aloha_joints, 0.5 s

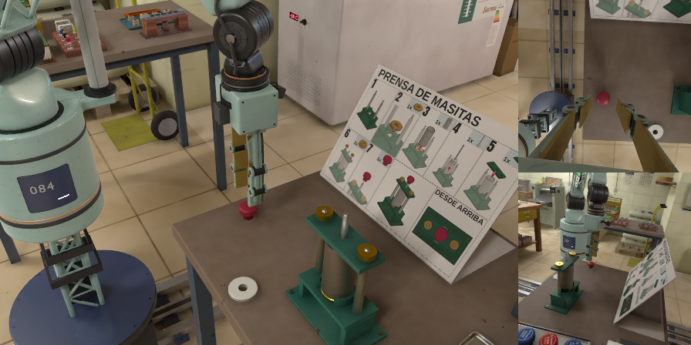R joints -35 32 121 -1 26 131, 550 367 90, 1 0 -100, 100 -9 1, 62. Torso joints 154. Camera 1270 -22 703, -71 41 -58, 51 86 -1
[-0.618, 0.562, 2.115, -0.016, 0.460, 2.295, 0.35, 0.154]

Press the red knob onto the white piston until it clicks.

[-0.618, 0.579, 2.123, 0.000, 0.440, 2.280, 0.35, 0.154]
